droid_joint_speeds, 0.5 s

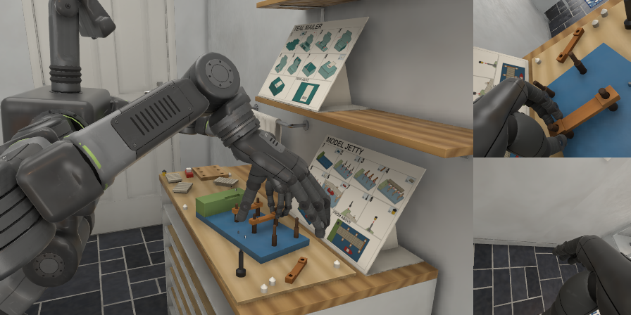R joints 115 87 -85 123 -107 92 -124, 400 -423 1053, 0 0 -100, 91 -42 0, 96, tips 15 -12 123, 21 106 124, 4 106 125, -13 107 122, -28 104 102. L joints 82 35 -88 81 99 -50 -30, 553 86 827, -1 -1 -100, -37 93 0, 18, tips 15 -27 125, 24 -61 126, 7 -60 126, -10 -43 56, -22 -42 51. Torso joints 246. Base. Camera 242 -919 1295, 18 95 -27, 98 -18 0

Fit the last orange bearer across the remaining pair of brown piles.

[-0.01, 0.00, 0.00, 0.00, 0.00, -0.01, 0.00, 0.00, 0.000, 0.000, 0.000, 0.000, 0.000, 0.000, 0.000, 0.000, 0.000, 0.000, 0.000, 0.000, 0.000, 0.000, 0.000, 0.23, -0.17, -0.12, 0.09, -0.23, 0.04, 0.67, 0.53, 0.000, 0.020, -0.002, 0.000, -0.028, -0.001, 0.000, -0.030, 0.000, 0.001, 0.004, 0.015, 0.001, 0.004, 0.013, 0.002, 0.000, 0.000, 0.000]
